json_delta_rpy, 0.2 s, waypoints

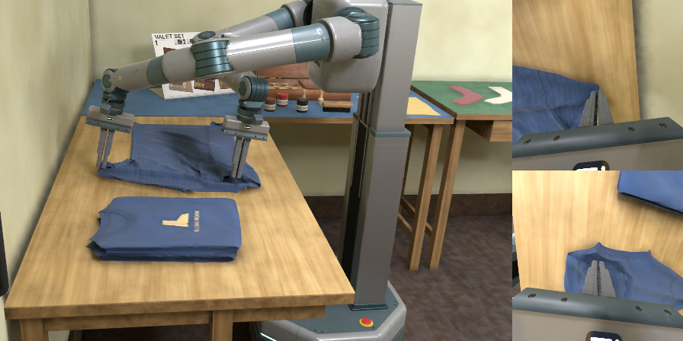R 403 230 46, 15 0 -99, 99 -1 15, 4. L 799 124 40, 21 0 -98, 98 -5 21, 4. Base. Camera 638 1857 710, -17 -91 -37, -99 16 5

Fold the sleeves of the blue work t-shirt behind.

{"right": {"position": {"x": 5.4, "y": -0.6, "z": 28.1}, "rotation": {"roll": 0.0, "pitch": 2.4, "yaw": 0.0}, "grip": 0.14}, "left": {"position": {"x": -0.1, "y": -0.1, "z": -0.4}, "grip": 0.04}, "base": {"forward": 0.2, "left": 0.0, "turn_left": 0.0}}
